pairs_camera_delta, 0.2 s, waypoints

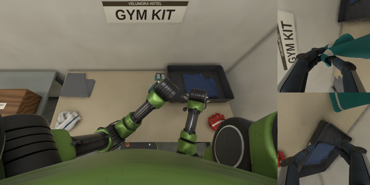R 347 60 846, -2 -7 100, -59 -80 -6, 50, tips 0 -34 145, 12 33 147, -12 33 147. L 119 -91 695, 4 -61 79, -2 79 61, 0, tips 0 9 144, 12 -4 146, -12 -5 147. Base. Head 0 64. Camera 1028, 0 -44 -90

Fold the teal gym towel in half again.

R: position x=+1 y=+24 z=+20 rotation rx=-6.4 ry=+0.5 rz=-7.2 grip=+1 thumb thumb_x=+0 thumb_y=+0 thumb_z=+0 index index_x=+0 index_y=+0 index_z=+0 middle middle_x=+0 middle_y=+0 middle_z=+0 | L: position x=+13 y=+2 z=+1 rotation rx=-0.6 ry=-0.7 rz=-1.3 thumb thumb_x=+0 thumb_y=-30 thumb_z=-19 index index_x=+0 index_y=+24 index_z=-14 middle middle_x=+0 middle_y=+26 middle_z=-15
